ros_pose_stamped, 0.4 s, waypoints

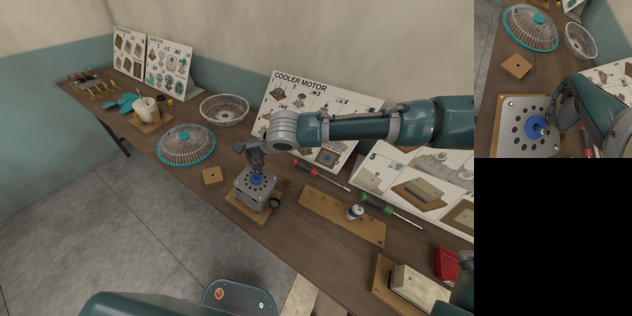R 474 30 116, -13 -4 -99, 82 56 -13, 7, tips 18 31 107, 18 61 108, 7 45 66, -10 42 57, -21 40 52. Base. Camera 129 12 561, 63 13 -76, 20 -98 0
pose: {position: {x: 0.4741, y: 0.0303, z: 0.1161}, orientation: {x: -0.467, y: -0.881, z: 0.051, w: 0.049}}
gripper: {position: 0.0071}
thumb: {thumb_x: 0.0180, thumb_y: 0.0309, thumb_z: 0.1066}
index: {index_x: 0.0179, index_y: 0.0615, index_z: 0.1078}
middle: {middle_x: 0.0067, middle_y: 0.0445, middle_z: 0.0655}
ring: {ring_x: -0.0097, ring_y: 0.0420, ring_z: 0.0570}
little: {little_x: -0.0214, little_y: 0.0402, little_z: 0.0522}
base: {forward: 0.0000, left: 0.0000, turn_left: 0.000}

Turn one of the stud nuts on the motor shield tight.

pose: {position: {x: 0.4760, y: 0.0324, z: 0.1175}, orientation: {x: -0.187, y: -0.980, z: 0.031, w: 0.060}}
gripper: {position: 0.0063}
thumb: {thumb_x: 0.0180, thumb_y: 0.0316, thumb_z: 0.1067}
index: {index_x: 0.0177, index_y: 0.0620, index_z: 0.1078}
middle: {middle_x: 0.0067, middle_y: 0.0438, middle_z: 0.0732}
ring: {ring_x: -0.0097, ring_y: 0.0410, ring_z: 0.0629}
little: {little_x: -0.0208, little_y: 0.0391, little_z: 0.0577}
